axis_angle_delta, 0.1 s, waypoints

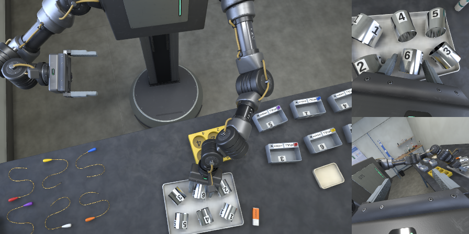R 360 -224 350, 11 99 -7, 96 -12 -26, 110. L 738 64 30, 53 -21 -82, -37 -93 0, 67. Camera 753 -25 988, -32 4 -95, 15 99 -1

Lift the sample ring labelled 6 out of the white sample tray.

right position: 0.0 0.0 0.0
left position: 0.0 0.0 0.0; rotation: -0.58 -0.81 -0.03 0.4
